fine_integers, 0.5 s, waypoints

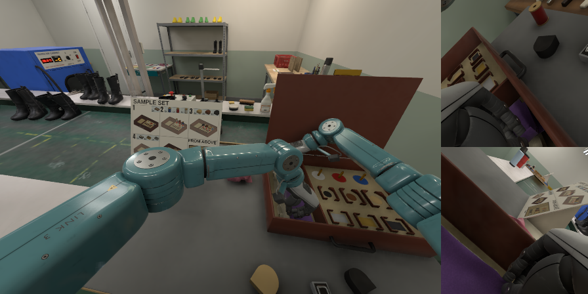R 600 -250 51, 2 13 -99, 18 97 14, 0, tips 16 45 122, 21 57 125, 4 61 124. L 402 -220 51, 2 14 -99, 16 98 14, 0, tips 16 -43 122, 20 -57 125, 4 -57 125. Base. Head 0 37. Camera 161 0 489, 80 0 -60, 0 -100 0
60046,-25032,5074,2807,31144,2129,0,1559,4450,12218,2083,5737,12504,422,6129,12356,40240,-22031,5092,2500,31155,2169,0,1589,-4250,12245,2042,-5726,12498,429,-5706,12495,0,0,0,15,6486

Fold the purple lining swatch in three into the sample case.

60048,-24942,5078,2812,31142,2137,1588,1540,3094,12433,2115,6285,12551,420,6252,12549,40244,-21929,5187,2503,31150,2173,1620,1503,-3143,12426,2146,-6170,12496,431,-6235,12484,1,2,0,29,6482
